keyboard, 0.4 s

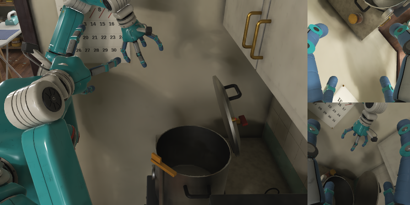R -156 259 581, 18 7 98, 98 -5 -17, 126, tips 0 -73 123, 72 0 123, 0 72 123, -72 0 123. L -36 378 903, 37 91 18, 2 19 -98, 110, tips 0 62 124, 62 0 123, 0 -62 123, -62 0 123. Camera 1007, 0 54 84, 100 0 0

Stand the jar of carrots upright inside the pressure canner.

L> d63 f48 w50 i7 q11 l9 thumb 0 9 -2 index 16 0 -2 middle 0 -16 -2 ring -16 0 -2
